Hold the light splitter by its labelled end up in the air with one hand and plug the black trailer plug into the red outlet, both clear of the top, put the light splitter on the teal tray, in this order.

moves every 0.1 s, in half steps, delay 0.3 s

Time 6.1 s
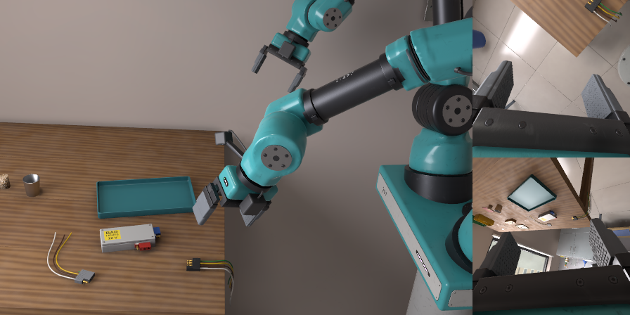C532 R532681635456583466587529459094 L502684497456588516583533546094

hold
R491502491 L500506506
R476504477500500500486 L503516516502502498460
R459506461502496500500 L506530528506500496460
R446508445504492502500 L506542538510498497467
R436512434506488504500 L505546542514492499500
R431514428508482503500 L503542540516486503500
R427516427512474505500 L503542540518484505500
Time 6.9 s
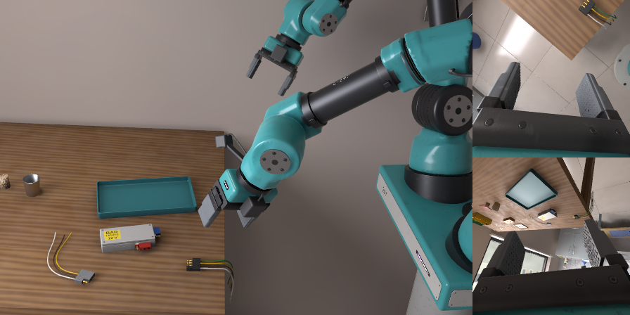C532 R522683626457584466588530464080 L503691504457588521583529548063

R429516426514470505500 L502540538518484505500
R431516428514468505500 L500536534518482505500
R429516430514468507500 L500538534518482505500
R432518434514468507500 L500536534518482505500
R436518436514468505500 L500534530516480505500
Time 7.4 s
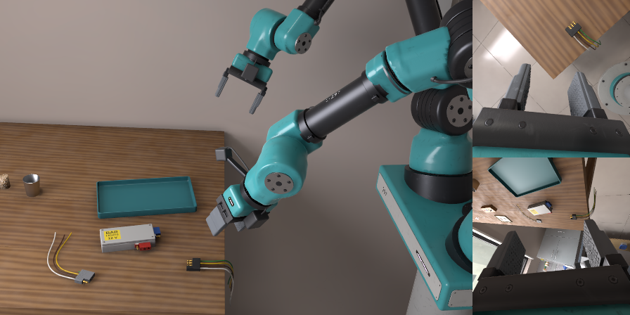C532 R504687607462586466592536488080 L504701513451583527574523563052

R438518438514468505500 L498532528514480505500
R440518442514468507500 L496532528514480505500
R442520444516468507500 L496532526514478505500
R444520443516468505500 L496528524512478505500
R444520445514468505500 L495528522512478505500
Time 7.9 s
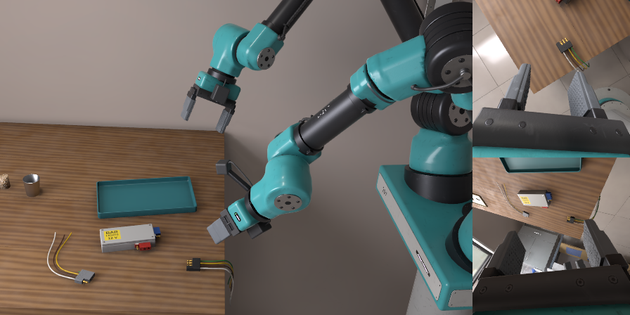C532 R487692590467589468589541522080 L503711522442576529559515579052

R447522449514468507500 L493528520510478507500
R449522451514468507500 L493526516510478507500
R451522453516468505500 L491524515510476507500
R453522457516468505500 L491522515508476507500
R455522459514468507500 L491522515507478508500
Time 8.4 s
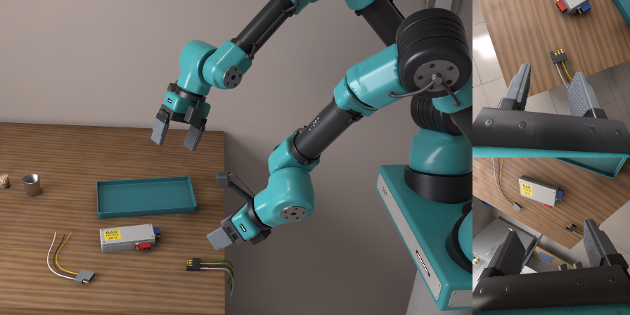C532 R472697575472592471574540554080 L501718527432569524540509591052

R455524461514468507500 L491520511507478510500
R458524463514468507500 L489520509507476510500
R460524465514468505500 L488516507507476510500
R464524466516468505500 L488516507505478510500
R466526468516468507500 L486514503505478510500
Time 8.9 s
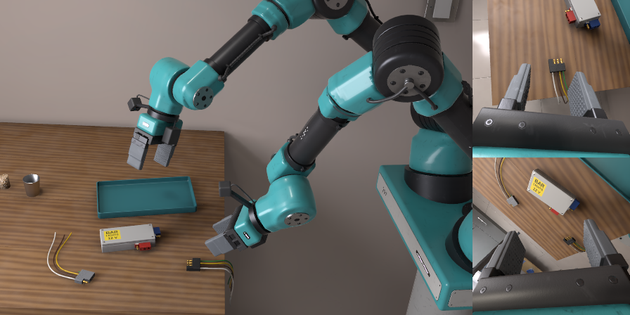C532 R459704564475594477551533579080 L499724531422562512518504598052

R466526472514468507500 L486512503503480510500
R468528476514468505500 L486512503503484508500
R470528476516468505500 L484514501502488506500
R473528478516468507500 L486512501
R473528480514468507500
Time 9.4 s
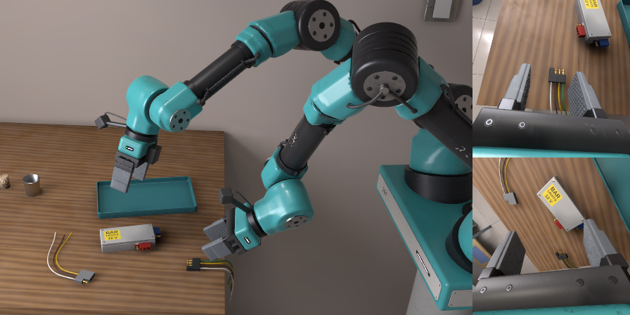C532 R449712555477596484519521596080 L494728532416554498498500600052

R475528482514468505500
R477528485514470505500
R479532485514470507500
R479536487514472507500
R479540489510480503500
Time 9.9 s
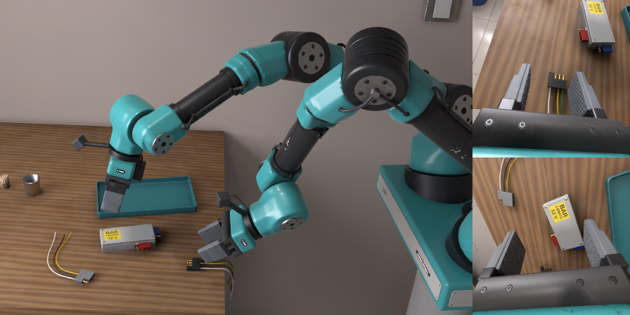C532 R443718550475596490491508599080 L493729532415553497496500600052

R481542491506488502500
R488530495
R494514498
hold
R500500500
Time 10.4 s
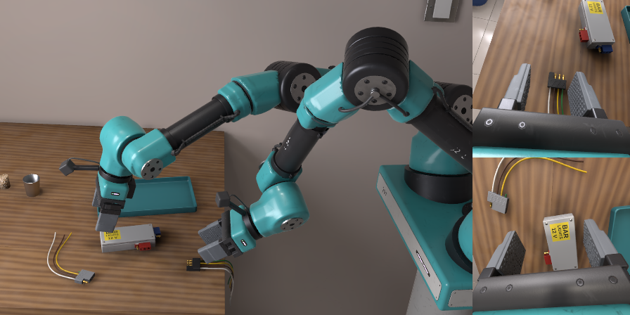C532 R438729547474596493474500597080 L493729532415553497496500600052

hold
R510502505 L508506505
R527506516 L525516516
R527518520500500498500 L518524525
R515538515 L489528523500502500500
R500554506500502498500 L467532514
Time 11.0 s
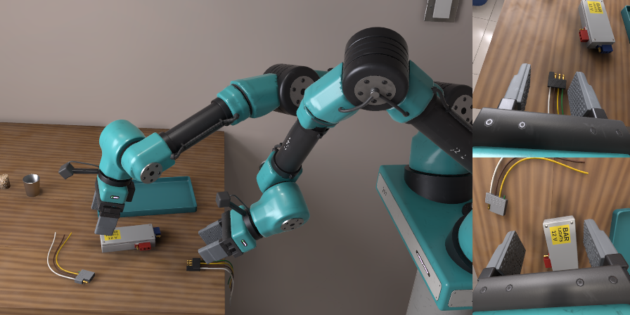C532 R440729549474596493475500597080 L496731533415553497496500600052

R492556501 L456534505
R490550497 L462534500
R494538498 L476530500
R498524500 L488522499
R498514500 L496512500
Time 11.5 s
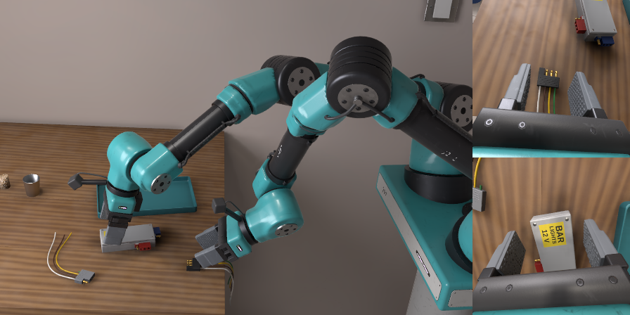C532 R441741551475597493475500597080 L489739537415553498497500600052

L500506500
R500504500 L500502500
hold
R500500500500500500460 L500502500500500500460
R500498500500500500460 L500502500500500500460
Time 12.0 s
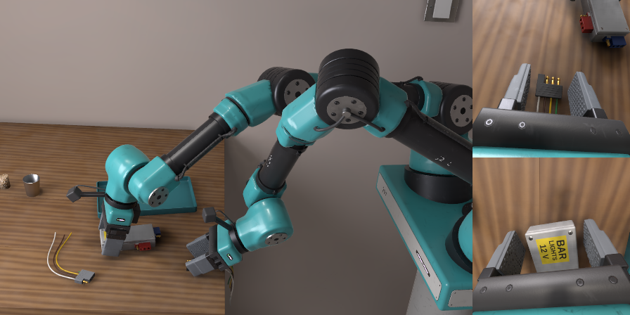C532 R440746550475597493475500597080 L487743537415553498497500600052

R500500500500500500460 L500502500500500500460
R500500500500500500460 L498502498500500500460
R500500500500500500460 L498502500500500500465
R500500500500500500490
R500500500500500500490
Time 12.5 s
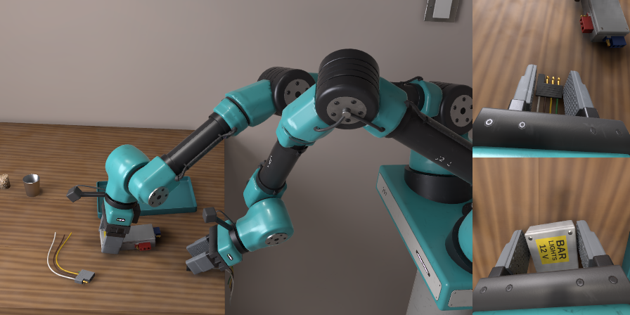C532 R440746550475597493475500597056 L487743537415553498497500600034

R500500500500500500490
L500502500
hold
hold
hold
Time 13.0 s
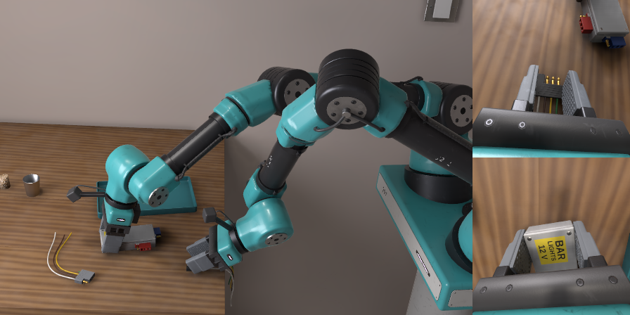C532 R440746550475597493475500597055 L487743537415553498497500600034

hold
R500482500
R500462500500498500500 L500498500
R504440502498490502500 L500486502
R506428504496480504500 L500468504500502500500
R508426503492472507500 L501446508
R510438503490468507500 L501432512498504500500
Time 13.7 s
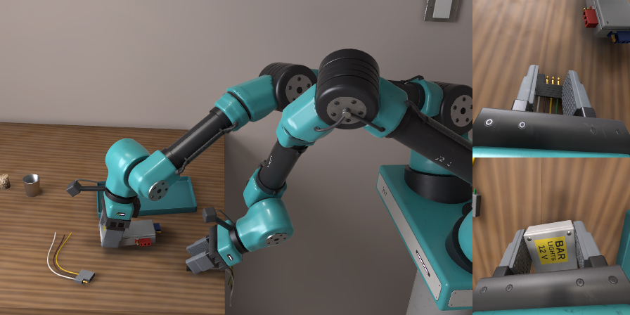C532 R441736551474596491470501595056 L487741537415553498497500600034

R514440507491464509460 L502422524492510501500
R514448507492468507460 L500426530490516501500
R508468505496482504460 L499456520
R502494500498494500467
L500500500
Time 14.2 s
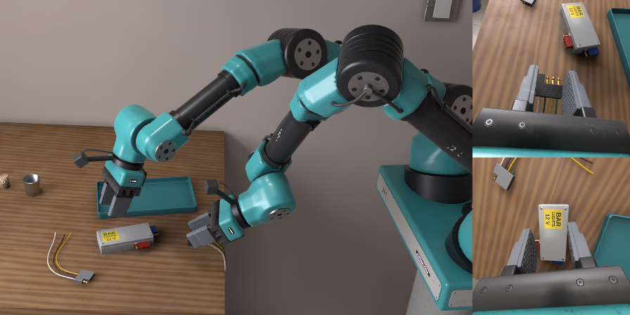C532 R444720552472593476444504583028 L487722542415553502506505600034

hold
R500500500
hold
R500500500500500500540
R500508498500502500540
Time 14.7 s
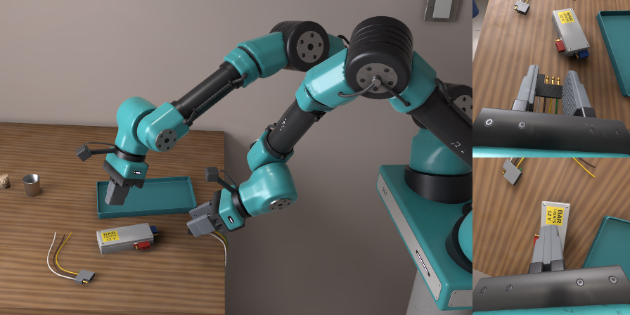C532 R444720552472593475443505582000 L487722542415553503506505600034

R500516496502504500540
R498522496504506498540
R498524496504510496540
R498524496504512496540
R498524496506514496540
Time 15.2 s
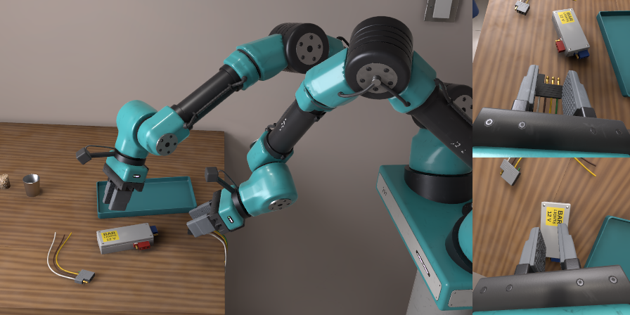C532 R444723551472593477445504584029 L487722542415553502506505600034

R496528496506516496535
R496528496506516496500
R496528496506516496500
R494528498506516496500
R492534499506512496500
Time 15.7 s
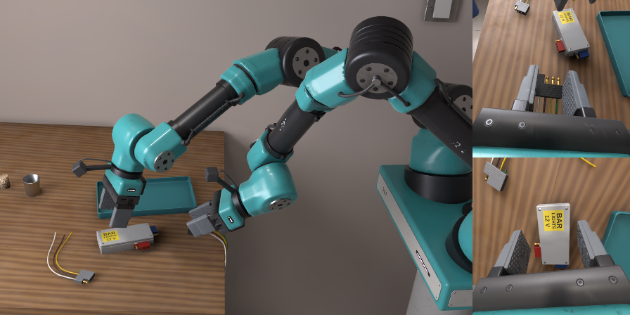C532 R443730550474596485457502590074 L487722542415553502506505600034

R490534497504506498500
R490538495
R492538497
R494532498
R496526498
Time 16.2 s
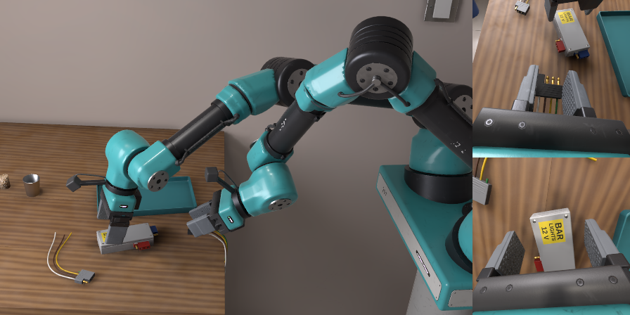C532 R441739550476597491466500594082 L487722542415553502506505600034

R498520500
R498512500
R498504500
hold
R500500500500502500460
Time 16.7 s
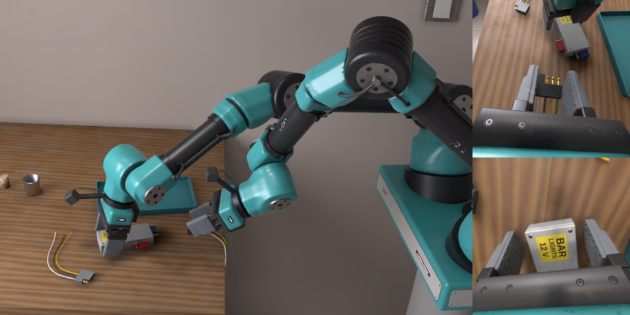C532 R440746549476597491466500594082 L487722542415553503506505600034

R500500500500502500460
R500500500500500500460
R500500500500498500460
R500500500500500500460
R500500500500500500490
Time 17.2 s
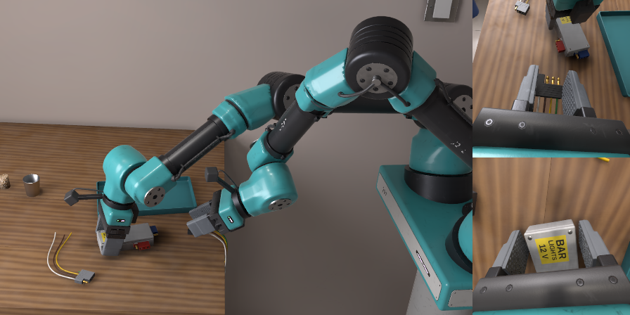C532 R440746549476597492466500594056 L487722542415553503506505600034

R500500500500500500490
R500500500500500500490
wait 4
R500482500
R500464500
R502442502496492502500
R506432504494484504500
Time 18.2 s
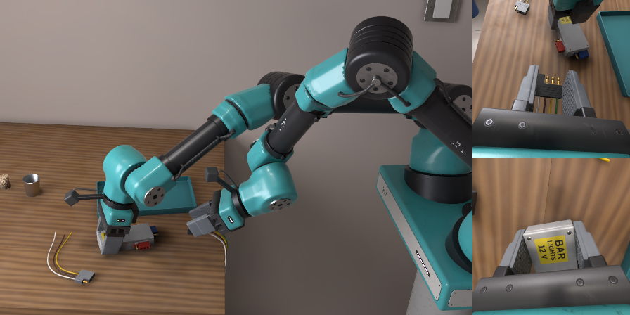C532 R440746549476597492466500594055 L487722542415553503506505600034

R508426505494476506500
R512434505492470507500 L500498500
R514438507490468507500 L500484502
R517440509490468507500 L501468508498502500500
R521444511490468507500 L499454520494508500500
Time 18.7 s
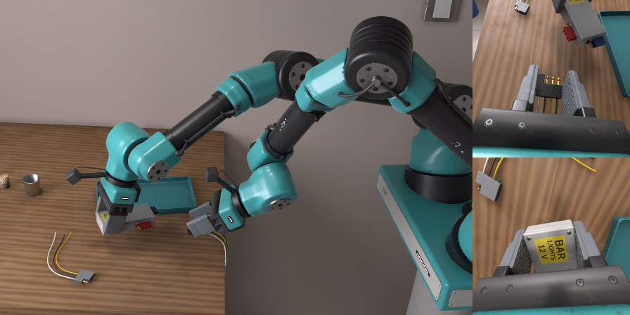C532 R441729550474595484453502588055 L487722542415553503506505600034

R525448514490468507500 L498444536490516501500
R527450518492468507500 L497442554486522501500
R529454518493468508500 L496450568484524501500
R533456522491468509500 L493458577484526501500
R536462524490470507500 L491468577484526503500
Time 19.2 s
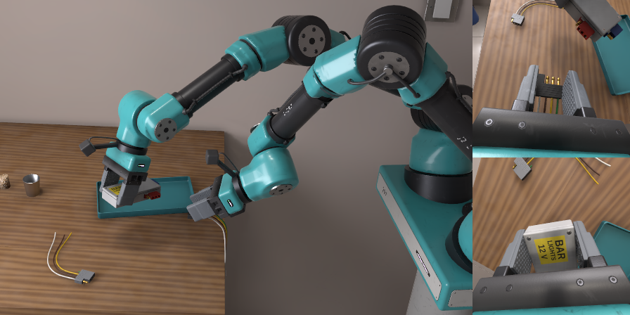C532 R447712554474590466426505567055 L487710550415552508516512598034

R536466524492472505500 L490476567484524503500
R533472520494476504500 L489486553486520501500
R529478520496482502500 L484492539492514501500
R525484518498490502500 L482496527
R515490511 L489498513500502500500
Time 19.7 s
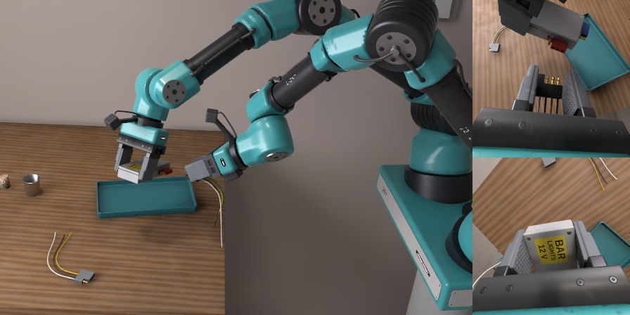C532 R457702559479585452411503545055 L485701569417553518537527589034

hold
R500500500500500498500
hold
hold
hold
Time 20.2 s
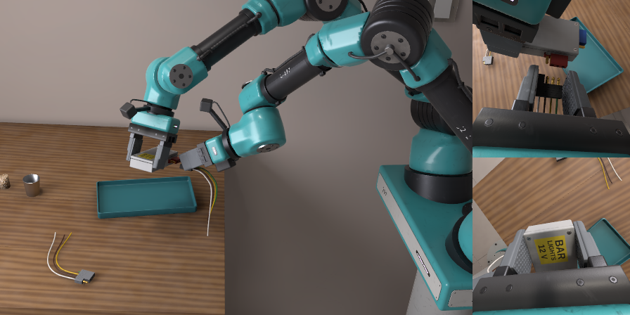C532 R460700562481585451409503541055 L482701573418553520540528587034

hold
hold
hold
hold
hold
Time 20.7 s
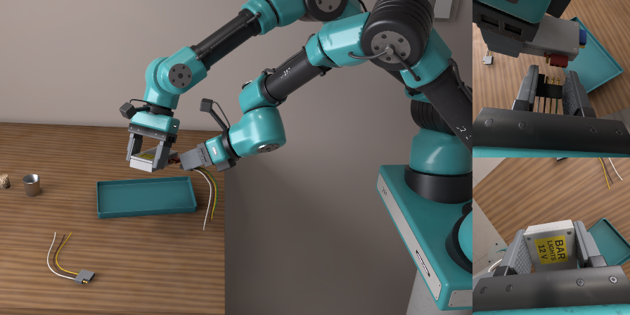C532 R460700562481585451409503541055 L482701572418553520540528587034

hold
hold
hold
hold
hold
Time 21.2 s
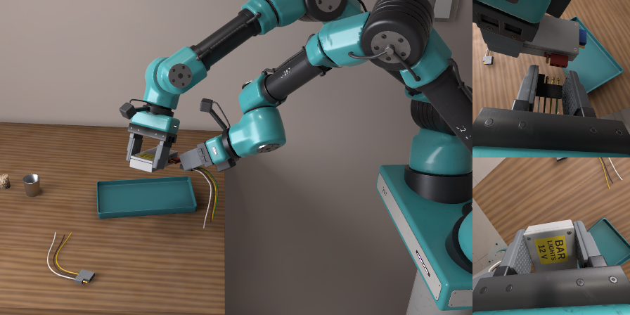C532 R460700562481585451409503541055 L482701572418553520540528587034

hold
hold
hold
hold
hold
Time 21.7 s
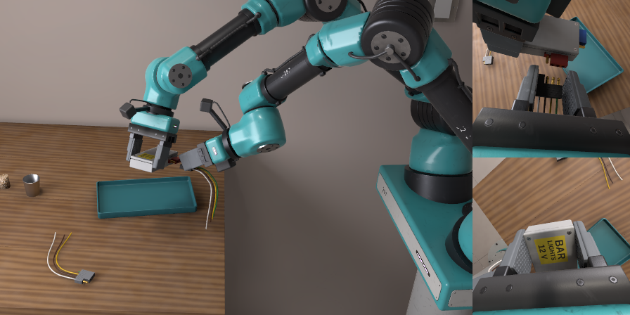C532 R460700562481585451409503541055 L482701572418553520540528587034

hold
hold
hold
hold
hold
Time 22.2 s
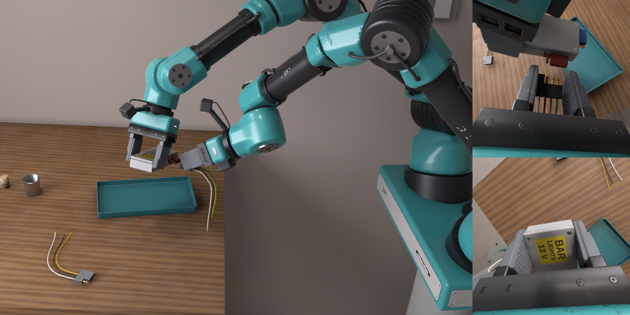C532 R460700562481585451409503541055 L482701572418553520540528587034

L494498506498500500500
L489498511
L487498513498500500500
L489498511
L489498509498500502500
R502500498500502500500 L486500507
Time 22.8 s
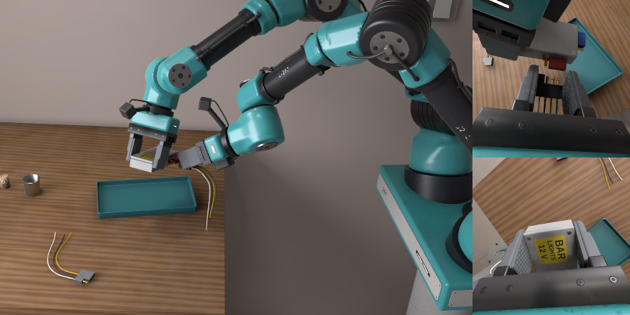C532 R460700562481585451409503541055 L481701574418553520540529587034

R504500498500504498500 L486500507
R508498495498508496500 L484498507502500502500
R510498495498510494500 L483498509502500504500
R512500493497512492500 L481500509502500506500
R513502491497514490500 L477500510503504508500
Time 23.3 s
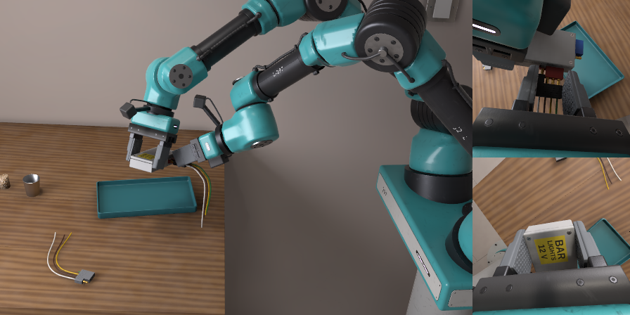C532 R460700562480584450409503542055 L478701576417553519539530587034

R515502491497516488500 L477498510503506508500
R515502491 L481498509503500508500
L482498507502494506500
L482498507500498502500
R513502491 L480498507500502498500
